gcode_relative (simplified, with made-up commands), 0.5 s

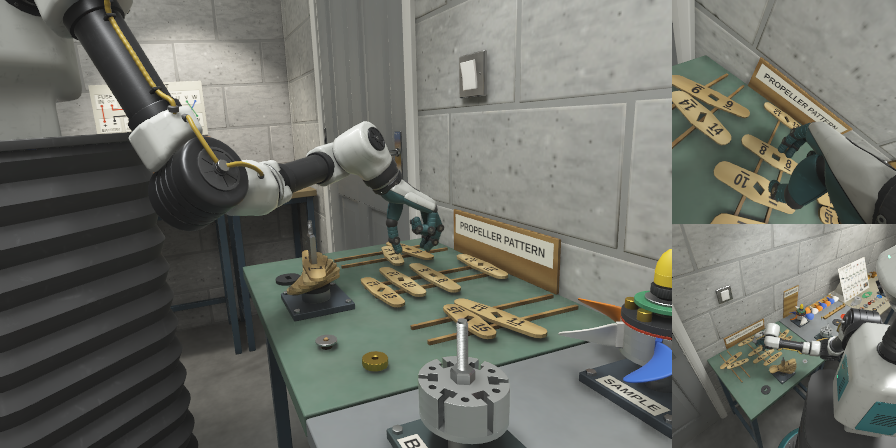R 442 -445 78, 0 4 -100, 76 -65 -2, 41, tips 15 20 124, 23 76 125, 6 76 125, -10 40 65, -21 40 59. Base. Camera -326 -787 322, 81 54 -22, 54 -84 -7

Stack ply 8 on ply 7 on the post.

G91 G1 X21.3 Y-25.0 Z-37.6 A-1.7 B0.1 C1.2 S45.5
